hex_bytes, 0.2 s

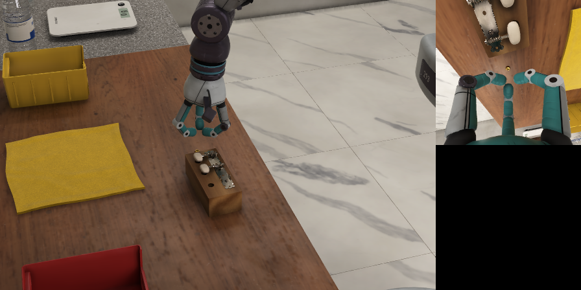R -37 710 1057, -12 99 2, -90 -11 42, 11, tips 0 -11 110, 14 8 110, -9 5 109. Camera 762, 0 57 82, 100 1 0

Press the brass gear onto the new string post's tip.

7AC8488898637EC826FE38008547D17A37D07AA87B7B97B4
